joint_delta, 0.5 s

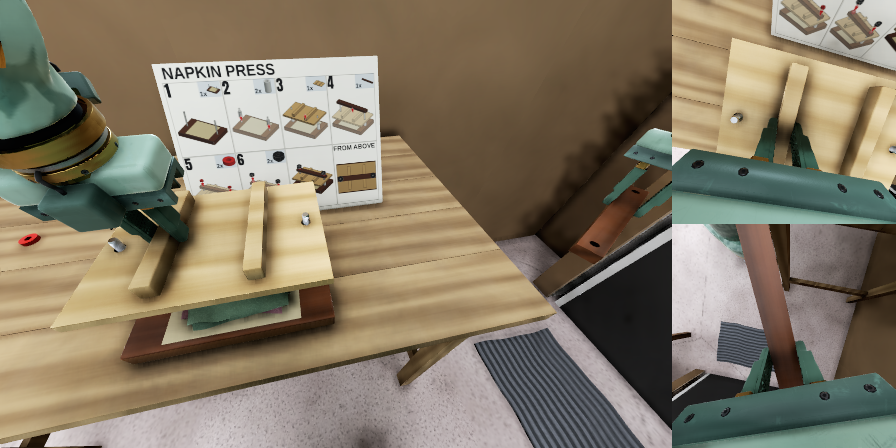R joints 92 81 -51 66 157 -158 -58, 448 -617 76, -9 19 -98, 92 39 -1, 33. L joints 140 43 -93 123 142 -110 115, 469 154 145, 20 -1 -98, -1 -100 1, 20. Torso joints 143. Base. Head -12 46. Camera 242 -17 353, 68 -14 -72, -20 -98 0

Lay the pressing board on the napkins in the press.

R501500499499502499500467 L483504499511476514501481 B500500500
